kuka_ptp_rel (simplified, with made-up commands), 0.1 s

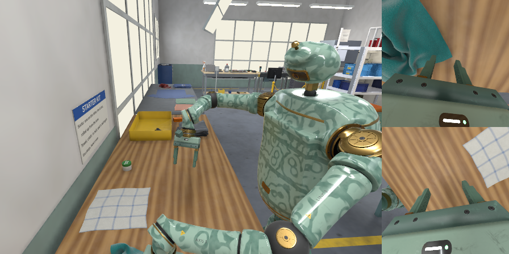R joints 87 52 -89 113 108 -79 17, 455 -167 1036, 15 32 -94, 91 -40 1, 77. L joints 62 23 -67 57 86 -90 -53, 578 209 855, 8 -4 -100, -94 34 -9, 45. Torso joints 395. Base. Camera 573 624 1518, -16 -92 -36, -99 17 2

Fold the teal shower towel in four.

R: PTP_REL {A1 -0.19, A2 0.65, A3 0.20, A4 0.41, A5 0.46, A6 0.23, A7 -0.73}
L: PTP_REL {A1 -0.38, A2 -1.68, A3 -0.02, A4 -3.73, A5 -0.83, A6 1.96, A7 -4.04}
